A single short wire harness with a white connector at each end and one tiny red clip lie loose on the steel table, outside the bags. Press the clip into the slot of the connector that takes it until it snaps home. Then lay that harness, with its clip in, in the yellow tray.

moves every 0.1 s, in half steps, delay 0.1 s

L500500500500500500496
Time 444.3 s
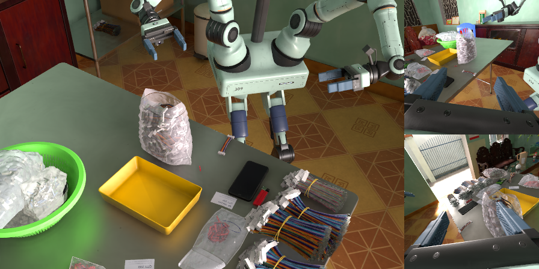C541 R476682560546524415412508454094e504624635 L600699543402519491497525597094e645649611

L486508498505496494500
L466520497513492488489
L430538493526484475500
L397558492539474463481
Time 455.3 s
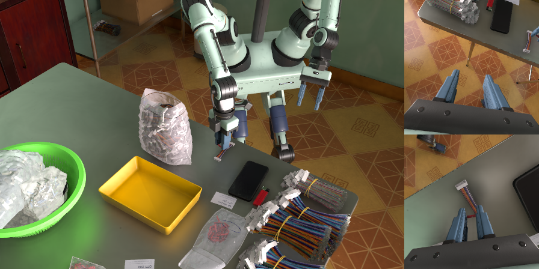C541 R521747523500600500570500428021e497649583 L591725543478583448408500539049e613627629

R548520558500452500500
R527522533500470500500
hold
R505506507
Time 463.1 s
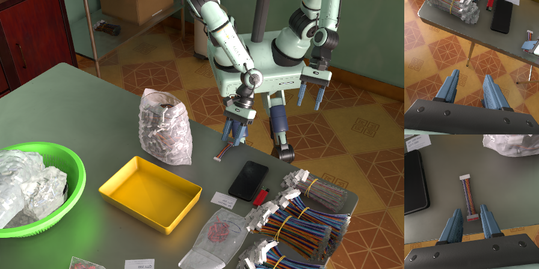C541 R525752527470584454417502556036e502647583 L591725543478583448408500539049e613627629

hold
R500502500500500500500
hold
hold
R500500500500500500478
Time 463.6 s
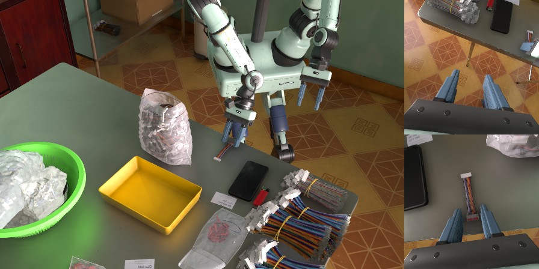C541 R526753527470583454416500555036e502648582 L591725543478583448408500539049e613627629

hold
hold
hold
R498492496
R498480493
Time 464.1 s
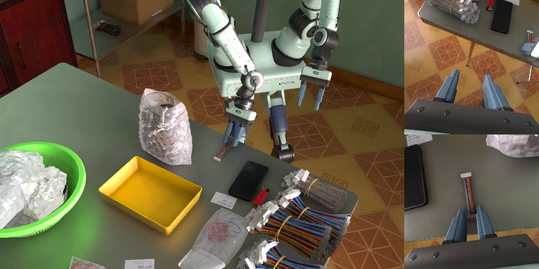C541 R526753527470583454416500555023e502648582 L591725543478583448408500539049e613627629

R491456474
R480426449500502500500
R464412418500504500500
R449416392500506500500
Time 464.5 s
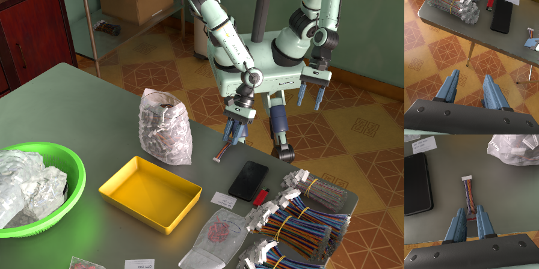C541 R524747524469583454416499555023e502645585 L591725543478583448408500539049e613627629

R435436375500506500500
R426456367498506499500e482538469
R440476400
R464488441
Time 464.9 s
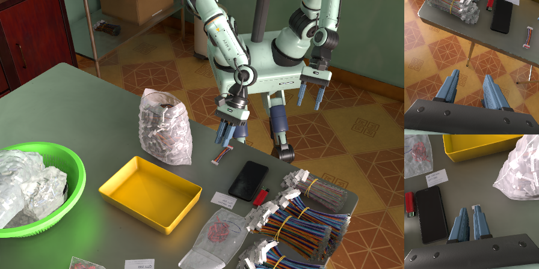C541 R515736505468584455418500558014e500646585 L591725543478583448408500539049e613627629

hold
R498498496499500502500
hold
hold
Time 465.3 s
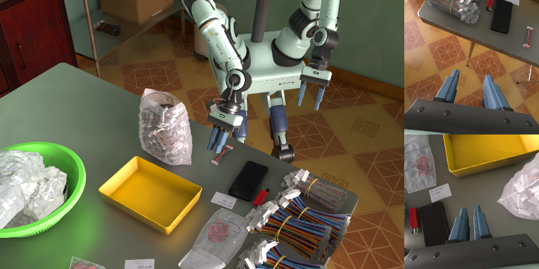C541 R510734498468583455419500558014e498649583 L591725543478583448408500539049e613627629

R500502503500500500504
R508506515
R519514534500498500510
R535528564
